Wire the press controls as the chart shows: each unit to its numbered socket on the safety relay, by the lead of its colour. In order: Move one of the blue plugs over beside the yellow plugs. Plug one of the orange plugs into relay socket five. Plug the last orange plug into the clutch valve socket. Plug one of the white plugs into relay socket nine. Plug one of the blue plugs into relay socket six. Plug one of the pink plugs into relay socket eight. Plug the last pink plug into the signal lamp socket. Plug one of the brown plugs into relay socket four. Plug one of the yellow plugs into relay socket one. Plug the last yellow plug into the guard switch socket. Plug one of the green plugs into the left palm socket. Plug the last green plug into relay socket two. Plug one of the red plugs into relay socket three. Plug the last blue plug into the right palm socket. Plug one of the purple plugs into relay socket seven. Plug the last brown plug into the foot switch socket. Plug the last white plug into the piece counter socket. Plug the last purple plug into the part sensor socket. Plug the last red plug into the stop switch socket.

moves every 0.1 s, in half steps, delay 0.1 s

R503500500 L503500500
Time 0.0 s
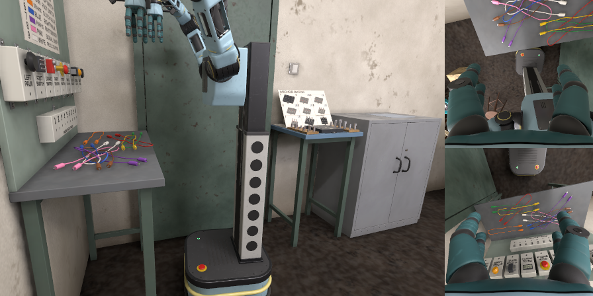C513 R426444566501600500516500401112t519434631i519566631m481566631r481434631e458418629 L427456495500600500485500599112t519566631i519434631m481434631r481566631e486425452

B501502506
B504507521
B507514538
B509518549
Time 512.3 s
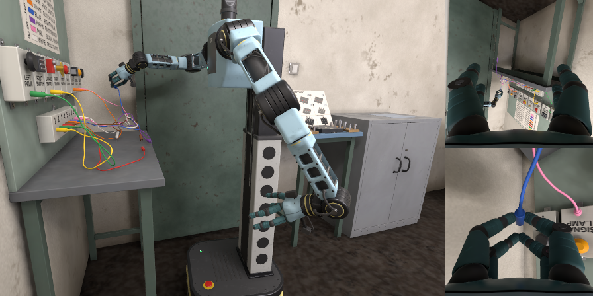C513 R353496614420553529465500406008t519490629i519514630m481505628r481495628e459466642 L537591438424539552448513415112t519566631i519434631m481434631r481566631e539506422

hold
hold
hold
hold
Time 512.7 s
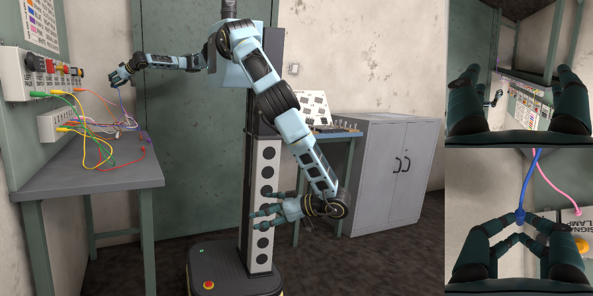C513 R353496614420553529465500406008t519490629i519514630m481505628r481495628e459466642 L537591438424539552448513415112t519566631i519434631m481434631r481566631e539506422

hold
hold
hold
hold
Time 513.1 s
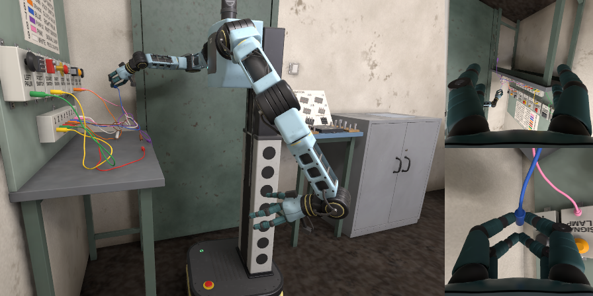C513 R353496614420553529465500406008t519490629i519514630m481505628r481495628e459466642 L537591438424539552448513415112t519566631i519434631m481434631r481566631e539506422

hold
hold
hold
hold
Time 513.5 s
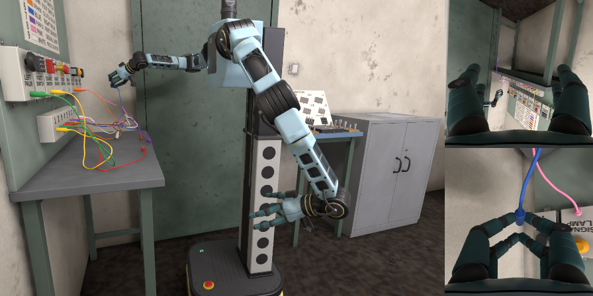C513 R353496614420553529465500406008t519490629i519514630m481505628r481495628e459466642 L537591438424539552448513415112t519566631i519434631m481434631r481566631e539506422

hold
hold
hold
hold
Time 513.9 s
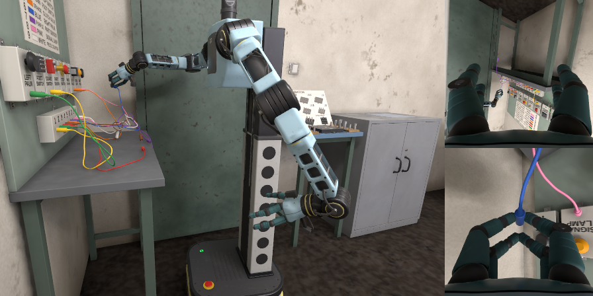C513 R353496614420553529465500406008t519490629i519514630m481505628r481495628e459466642 L537591438424539552448513415112t519566631i519434631m481434631r481566631e539506422

hold
hold
hold
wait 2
R499540508498508497500
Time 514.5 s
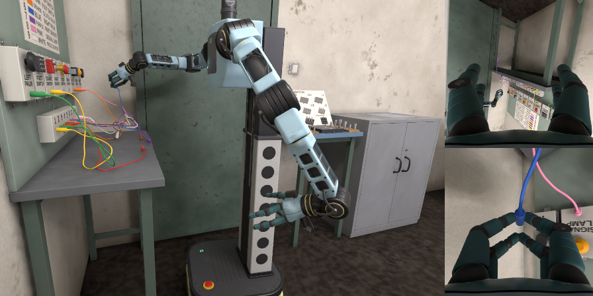C513 R353496614420553529465500406008t519490629i519514630m481505628r481495628e459466642 L537591438424539552448513415112t519566631i519434631m481434631r481566631e539506422

R497582517496518491500
R498612521494524487500
R499618523494526487500
R500618524494526487500e470532475
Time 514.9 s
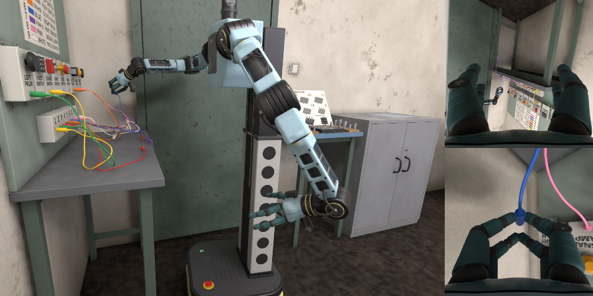C513 R352508617426557535458500409008t519490629i519514630m481505628r481495628e456470640 L537591438424539552448512415112t519566631i519434631m481434631r481566631e539506422

R500616524494526487500
R499614523492524489500
R499614520492522489500
R499608516493516490500
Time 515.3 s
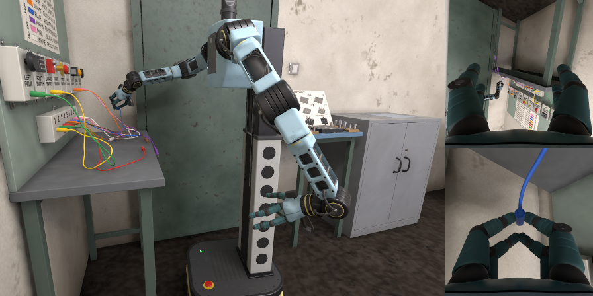C513 R352529621436564543444500417008t519490629i519514630m481505628r481495628e451476635 L537591438424539552448512415112t519566631i519434631m481434631r481566631e539506421

R499602513
R499592508497502495500
R502582506
R502562503
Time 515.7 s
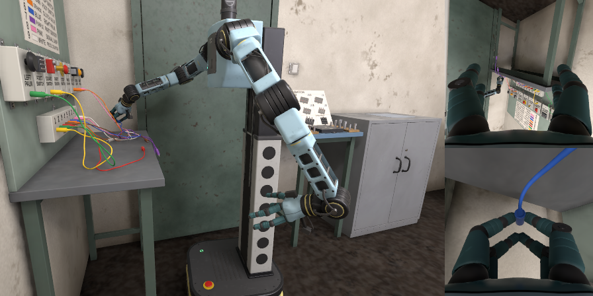C513 R351548624443568545438500422008t519490629i519514630m481505628r481495628e447483629 L537591438424539552448513415112t519566631i519434631m481434631r481566631e539506421

R501546502
R501536502
R501530502
R503520500
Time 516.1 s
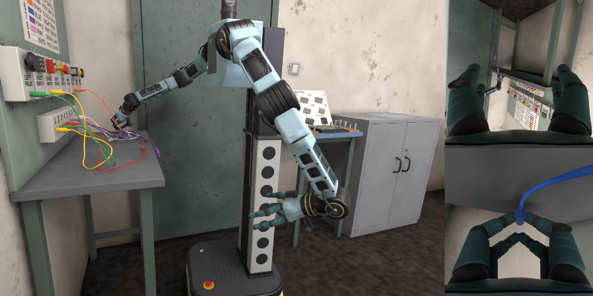C513 R351558624443569545438500422008t519490629i519514630m481505628r481495628e446487626 L537591438424539552448513415112t519566631i519434631m481434631r481566631e539506421

hold
R503502500499500498500
hold
hold
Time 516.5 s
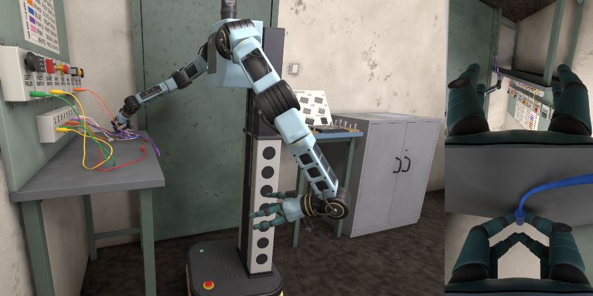C513 R351561624443569545438500422008t519490629i519514630m481505628r481495628e446489625 L537591438424539552448513415112t519566631i519434631m481434631r481566631e539506421

hold
hold
hold
hold
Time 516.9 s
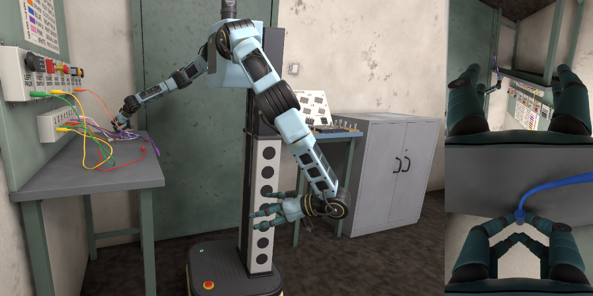C513 R351561624444570545438500422008t519490629i519514630m481505628r481495628e446489625 L537591438424539552448513415112t519566631i519434631m481434631r481566631e539506421

hold
hold
hold
hold
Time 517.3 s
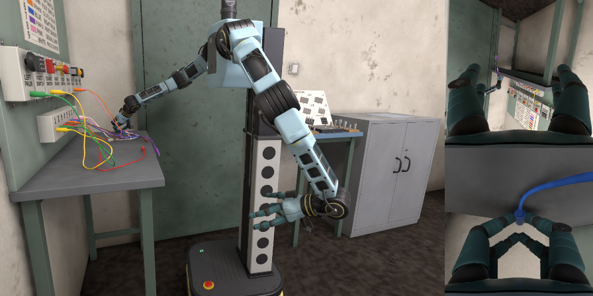C513 R351561624444570545438500422008t519490629i519514630m481505628r481495628e446489625 L537591438424539552448513415112t519566631i519434631m481434631r481566631e539506421

hold
hold
hold
hold
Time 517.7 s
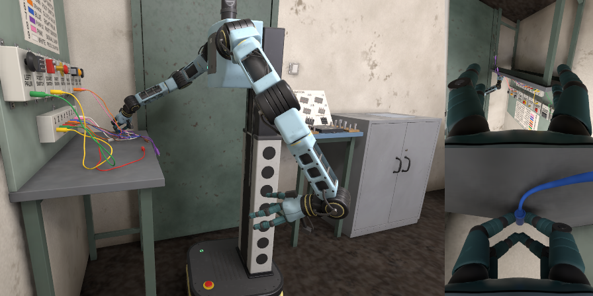C513 R351561624444570545438500422008t519490629i519514630m481505628r481495628e446489625 L537591438424539552448513415112t519566631i519434631m481434631r481566631e539506421

Rt500521489i500466479m500472480r500528481
Rt500511495i500482492m500485492r500514492
R500498500t500499500i500501500m500501500r500499500
Rt500498500i500502500m500502500r500498500
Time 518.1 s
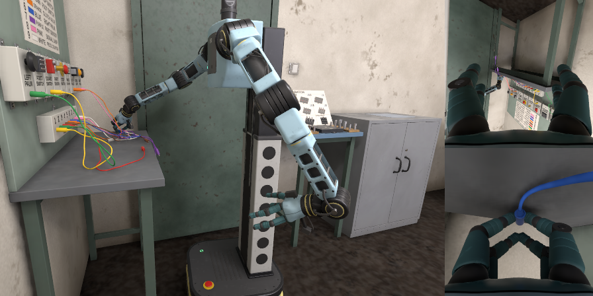C513 R351561624444570545438500422009t519489629i519514630m481505628r481495628e446489625 L537591438424539552448513415112t519566631i519434631m481434631r481566631e539506421

Rt500496500i500504500m500504500r500496500
Rt500496500m500503500
Rt500497500
Rt500498501m500507501r500494501
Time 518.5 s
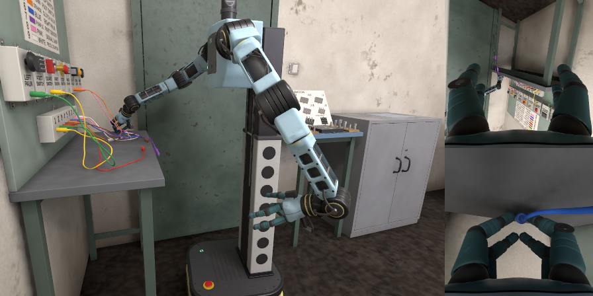C513 R351561624444570545438500422017t519485629i519518630m481509629r481491628e446489625 L537591438424539552448513415112t519566631i519434631m481434631r481566631e539506421

Rt500498501m500508501r500492502
Rt500497501m500508501r500492502
Rt500497501i500501501m500506502r500494502
R503498500501500502500t500498501m500503501
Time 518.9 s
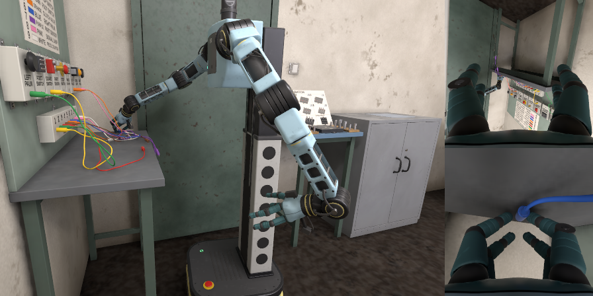C513 R351561624444570545438500422020t519483630i519519630m481516630r481485630e446489625 L537591438424539552448513415112t519566631i519434631m481434631r481566631e539506421

R503498500502500503500
R504496499503504505500
R509496496503508505500m500501500r500499500
R508500494502512503500
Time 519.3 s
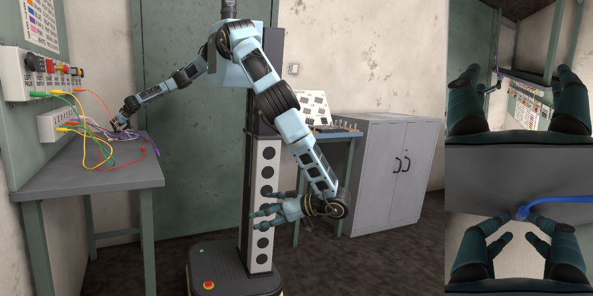C513 R352560624443568546437500422023t519481631i519520631m481518631r481482631e446489625 L537591438424539552448513415112t519566631i519434631m481434631r481566631e539506421

R507504495501510502500
R503506498
hold
Rt500499500
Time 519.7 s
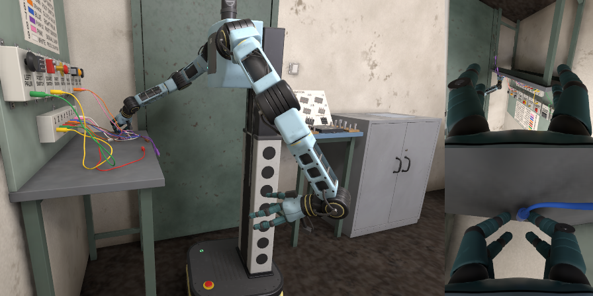C513 R352561624445567550433500426023t519481631i519520631m481519631r481481631e446490624 L537591438424539552448513415112t519566631i519434631m481434631r481566631e539506421

hold
R501502502
hold
R503502498499506498500
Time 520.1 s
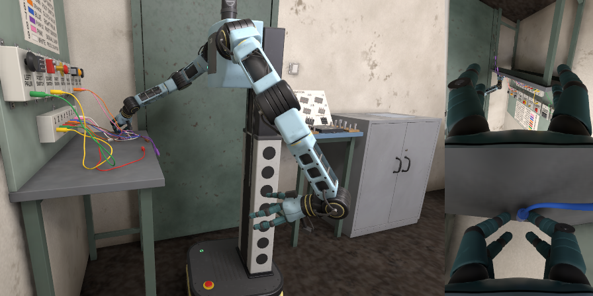C513 R352561624445567550433500426023t518481631i519520631m481519631r481481631e446490624 L537591438424539552448513415112t519566631i519434631m481434631r481566631e539506421

R505500494498512497500
R506498488494516495500e485498486
R506496484494518495500
R505496487495516496500
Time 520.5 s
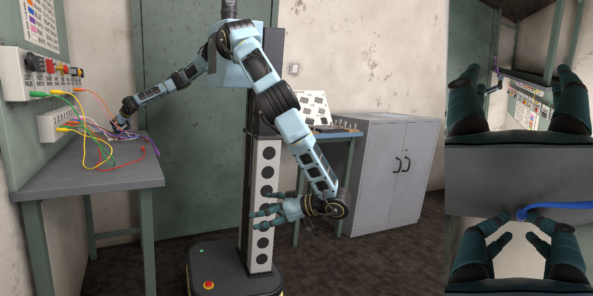C513 R353561622450569552428500431023t518480631i519519631m481519631r481481631e444490622 L537591438424539552448513415112t519566631i519434631m481434631r481566631e539506421

R504496495498510497500
hold
hold
R502500499t500501500i500498500r500501500
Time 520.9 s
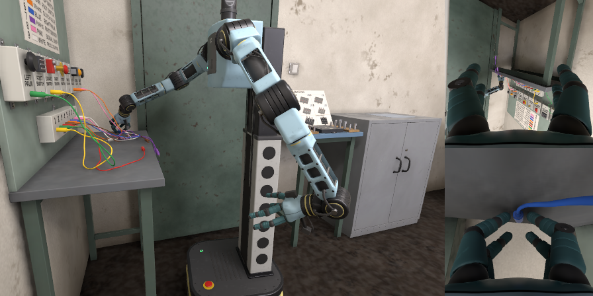C513 R354560621454571554424500435023t518480631i519520631m481519631r481481631e443490620 L537591438424539552448513415112t519566631i519434631m481434631r481566631e539506421

R504500495503498505500t500505500i500495500m500496500r500505500
R509500491506496505500i500495500
R508498494506496505500t500505500i500495500m500496500r500505500
Rt500505500i500495500m500496500r500505500
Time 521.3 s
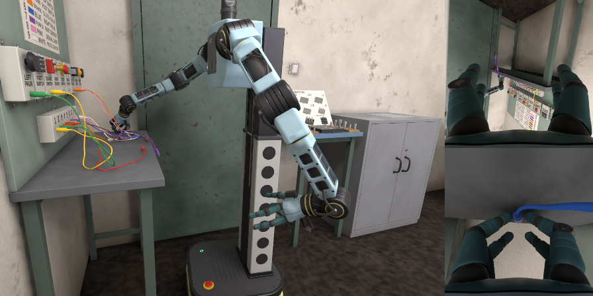C513 R354560620452569554425500434017t518484631i519516631m481517631r481484631e443490620 L537591438424539552448513415112t519566631i519434631m481434631r481566631e539506421

R503500500t500505500i500495500m500496500r500504500
Rt500499500i500499500m500496500
Rt500505498i500491497m500494498r500506498
Rt500514493i500477488m500482491r500519490
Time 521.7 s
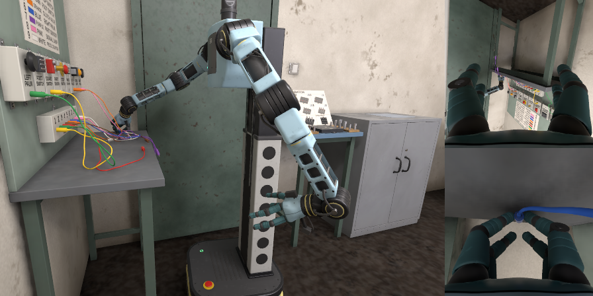C513 R355560620451567555425500433012t518486632i519514632m481513631r481489631e443491621 L537591438424539552448513415112t519566631i519434631m481434631r481566631e539506421

Rt500523489i500467480m500472483r500529482
Rt500522488
Rt500521489
R502496499
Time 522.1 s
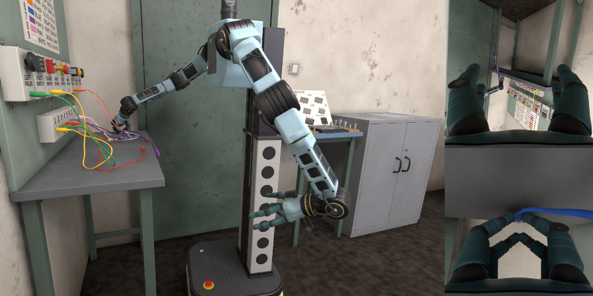C513 R355560620451568555425500433008t518488630i519512631m481506628r481496628e443491621 L537591438424539552448513415112t519566631i519434631m481434631r481566631e539506421

R500478500500498500500i500468480
R498456501501492502500i500467480
R492428506500478500500
R484406509499462498500
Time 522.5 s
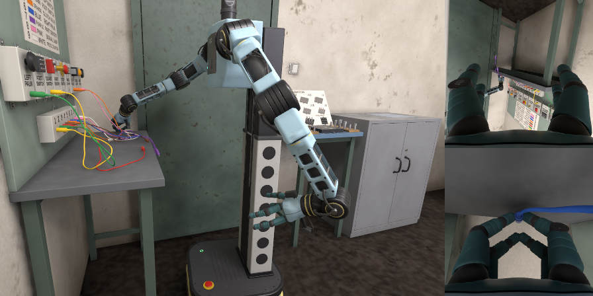C513 R354557620450567554427500432008t518488630i519512631m481506628r481496628e444489622 L537591438424539552448513415112t519566631i519434631m481434631r481566631e539506421

R478394511498450497500
R475390510498444497500
R473392507499444498500
R470398502498442501500
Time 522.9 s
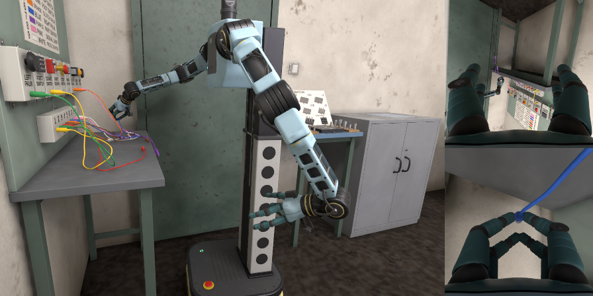C513 R350540621439569539447500415008t518488630i519512631m481506628r481496628e449480633 L537591438424539552448513415112t519566631i519434631m481434631r481566631e539506421

R467404499500440503500
R467410494499440506500
R465414493500440507500
R461414490500440507500
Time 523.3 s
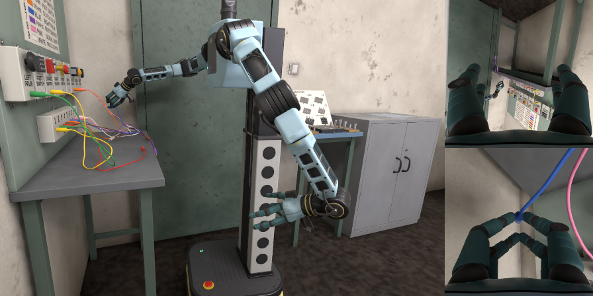C513 R344523620429569514480500402008t518488630i519512631m481506628r481496628e454472638 L537591438424539552448513415112t519566631i519434631m481434631r481566631e539506421

R460420492500440507500
R459424490500440507500
R455434488499450508500
R447446484500462507500
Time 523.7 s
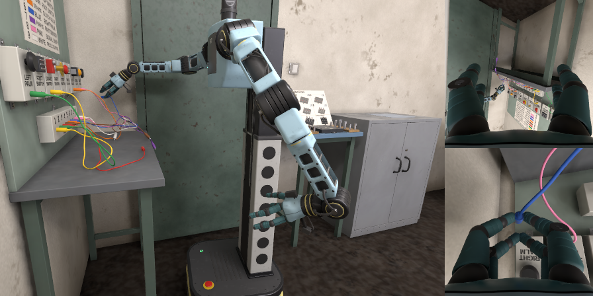C513 R337508617427566485521500402008t518489630i519513631m481506628r481496628e451469637 L537591438424539552448512415112t519566631i519434631m481434631r481566631e539506421

R436466479499478506500t500520490i500466478m500477485e437502449
R431486475500490503500
R450496481
hold
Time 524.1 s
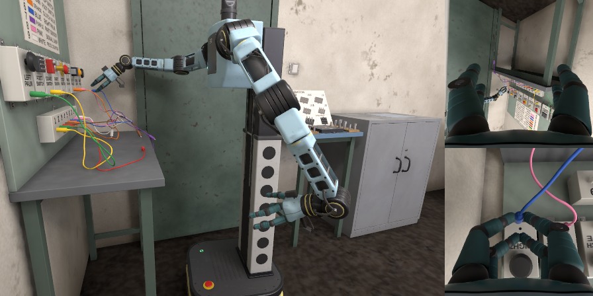C513 R325503613428564474534499406008t518489630i519513631m481506628r481496628e441470627 L537591438424539552448512415112t519566631i519434631m481434631r481566631e539506421

hold
hold
hold
hold
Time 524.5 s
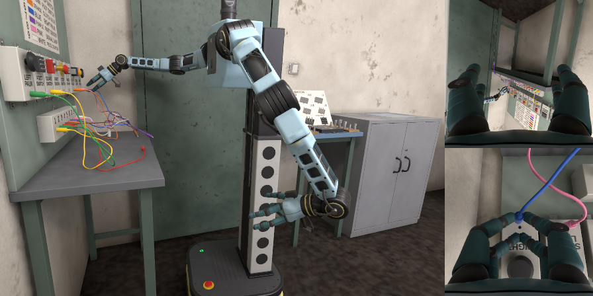C513 R324503612428564474534500406008t518489630i519513631m481506628r481496628e440470627 L537591438424539552448512415112t519566631i519434631m481434631r481566631e539506421

hold
hold
hold
R503498500
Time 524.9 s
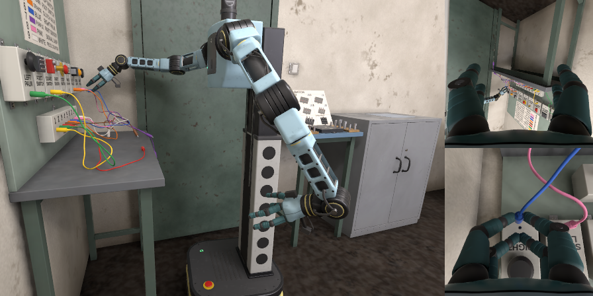C513 R323503612428564474533500406008t518489630i519513631m481506628r481496628e440470627 L537591438424539552448513415112t519566631i519434631m481434631r481566631e539506421

hold
hold
hold
hold
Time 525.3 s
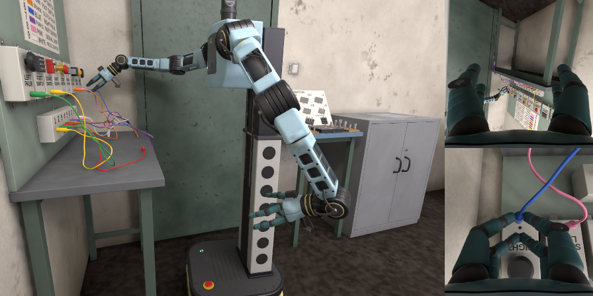C513 R323503612428564474533500406008t518489630i519513631m481506628r481496628e440470627 L537591438424539552448513415112t519566631i519434631m481434631r481566631e539506421

hold
hold
hold
hold
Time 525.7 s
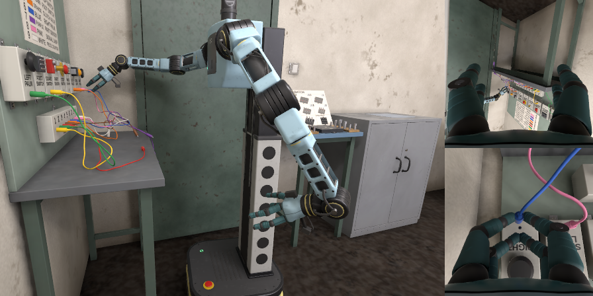C513 R323503612428564474533500406008t518489630i519513631m481506628r481496628e440470627 L537591438424539552448513415112t519566631i519434631m481434631r481566631e539506421

hold
hold
R497490495497492510500
R490484493494488516500
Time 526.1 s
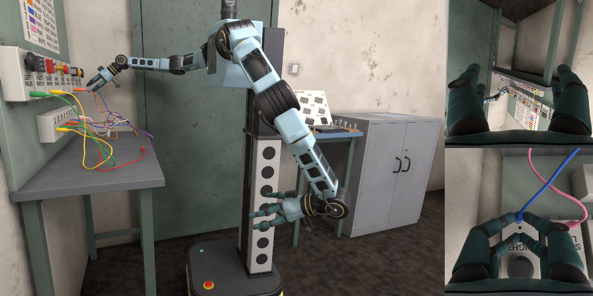C513 R323503612428564474533500406008t518489630i519513631m481506628r481496628e440470627 L537591438424539552448513415112t519566631i519434631m481434631r481566631e539506421

R484486492496490515500
R483492493
R488496494
hold
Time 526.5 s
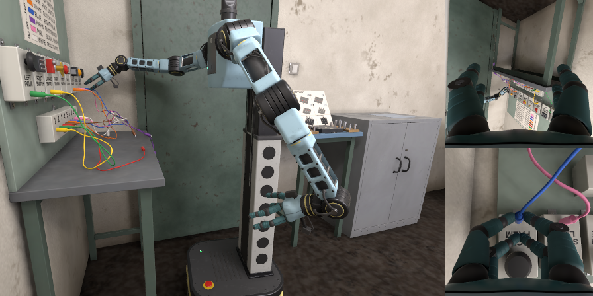C513 R321501610425558469539501408008t519489630i519513631m481506628r481496628e439471625 L537591438424539552448512415112t519566631i519434631m481434631r481566631e539506421

hold
Rt500519491i500465477
hold
hold
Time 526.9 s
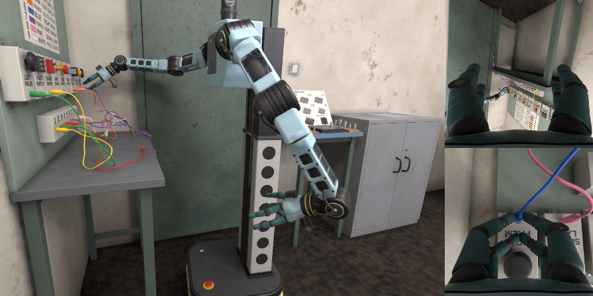C513 R320501610424558469539501408008t519489630i519513631m481506628r481496628e438471624 L537591438424539552448513415112t519566631i519434631m481434631r481566631e539506421

hold
hold
hold
hold
